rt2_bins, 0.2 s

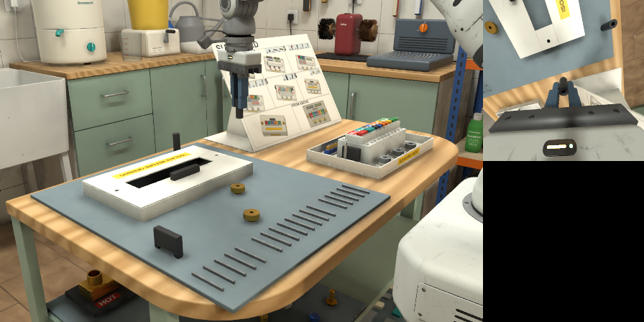R 687 -123 142, 0 0 -100, 97 -24 0, 16. Base. Camera -10 674 373, 62 -71 -34, -76 -65 -1

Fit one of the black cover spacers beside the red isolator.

0 95 113 129 129 129 136 255 128 128 128
